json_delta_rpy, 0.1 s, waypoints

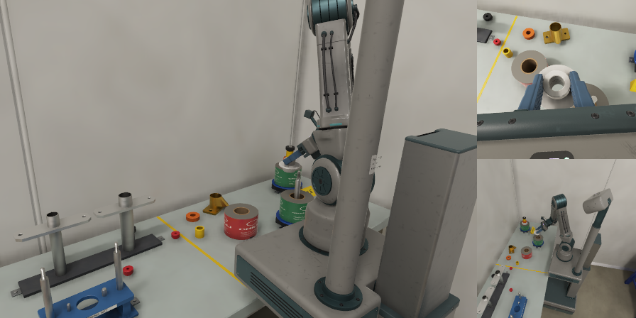R 396 -171 271, 67 29 -68, 40 -92 0, 36. Base. Camera -399 641 654, 76 -57 -33, -59 -81 4

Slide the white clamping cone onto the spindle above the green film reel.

{"arm": {"position": {"x": -2.9, "y": -23.1, "z": 3.0}, "rotation": {"roll": 0.2, "pitch": -0.1, "yaw": -4.8}, "grip": 0.18}, "base": {"forward": -0.1, "left": 0.0, "turn_left": 0.0}}
